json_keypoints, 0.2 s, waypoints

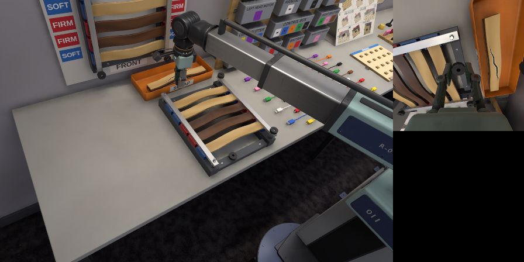R 296 -779 875, 0 0 -100, -19 -98 0, 29. Base. Camera 726 -148 1517, -43 -47 -77, -84 53 14
{"arm": {"points": [295.5, -778.8, 995.1, 300.3, -755.3, 875.0, 291.0, -803.1, 875.2]}, "base": [0.0, 0.0, 0.000]}

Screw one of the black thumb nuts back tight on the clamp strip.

{"arm": {"points": [313.1, -779.0, 994.1, 309.9, -769.8, 874.1, 317.0, -788.8, 874.1]}, "base": [-0.1, 0.0, 0.000]}
